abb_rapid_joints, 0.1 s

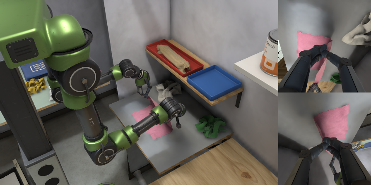R joints -4 -3 102 19 -57 -154, 514 -83 1005, 2 58 -82, -97 20 12, 0, tips 0 2 143, 12 5 147, -12 5 147. L joints -13 -6 108 -11 -58 -156, 510 130 1005, 11 -10 -99, 99 12 9, 0, tips 0 -2 142, 12 -2 147, -12 -4 147. Torso joints 816. Base. Camera -50 -884 1997, 35 68 -64, 86 -50 -7
T_ROB_R: MoveAbsJ [-3.8,-3.2,102.0,18.9,-57.1,-154.3], vmax, fine, tool0;
T_ROB_R: g_MoveTo 0.0;
T_ROB_R: Set_thumb [0.0,2.3,143.2];
T_ROB_R: Set_index [11.5,5.0,146.8];
T_ROB_R: Set_middle [-11.5,4.5,146.8];
T_ROB_L: MoveAbsJ [-12.9,-5.6,108.4,-10.7,-58.1,-156.0], vmax, fine, tool0;
T_ROB_L: g_MoveTo 0.0;
T_ROB_L: Set_thumb [0.0,-1.6,141.9];
T_ROB_L: Set_index [11.5,-1.9,147.5];
T_ROB_L: Set_middle [-11.5,-4.4,147.1];
Set_torso [815.9];
Set_base [0.0,0.0,0.0];

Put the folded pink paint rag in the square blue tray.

T_ROB_R: MoveAbsJ [-4.0,-5.9,104.2,18.8,-56.5,-154.3], vmax, fine, tool0;
T_ROB_R: Set_thumb [0.0,18.6,133.1];
T_ROB_R: Set_index [11.5,-12.5,137.7];
T_ROB_R: Set_middle [-11.5,-11.9,138.2];
T_ROB_L: MoveAbsJ [-13.5,-8.4,110.4,-11.3,-57.4,-155.1], vmax, fine, tool0;
T_ROB_L: Set_thumb [0.0,-16.8,133.2];
T_ROB_L: Set_index [11.5,16.5,136.8];
T_ROB_L: Set_middle [-11.5,13.8,137.2];
Set_base [0.1,-0.1,0.0];
